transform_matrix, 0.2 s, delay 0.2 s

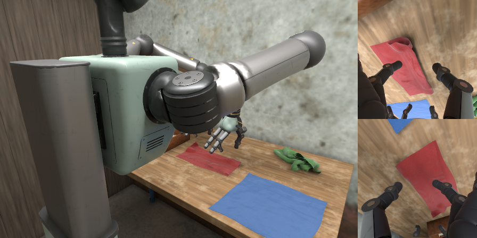R 508 -101 91, 2 6 -100, -90 44 1, 59, tips 0 -39 145, 23 102 129, 0 37 147, -23 103 129. L 565 76 93, -7 -5 -100, 90 -44 -4, 59, tips 0 39 145, 23 -103 129, 0 -38 146, -23 -103 129. Base. Camera -295 -513 520, 72 62 -32, 65 -76 -2
right matrix: -0.442 -0.897 0.017 0.508 -0.895 0.442 0.059 -0.101 -0.060 0.011 -0.998 0.091; gripper: 0.059; thumb: 0.000 -0.039 0.145; index: 0.023 0.102 0.129; middle: 0.000 0.037 0.147; ring: -0.023 0.103 0.129
left matrix: 0.433 0.899 -0.068 0.565 0.898 -0.437 -0.049 0.076 -0.073 -0.040 -0.997 0.093; gripper: 0.059; thumb: 0.000 0.039 0.145; index: 0.023 -0.103 0.129; middle: 0.000 -0.038 0.146; ring: -0.023 -0.103 0.129
base: 0.000 0.000 0.000

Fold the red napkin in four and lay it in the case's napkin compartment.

right matrix: -0.654 -0.753 0.075 0.477 -0.749 0.658 0.074 -0.084 -0.105 -0.008 -0.994 0.089; gripper: 0.060; thumb: 0.000 -0.040 0.145; index: 0.023 0.103 0.129; middle: 0.000 0.038 0.147
left matrix: 0.643 0.761 -0.085 0.564 0.757 -0.649 -0.078 0.062 -0.114 -0.014 -0.993 0.091; gripper: 0.060; thumb: 0.000 0.040 0.145
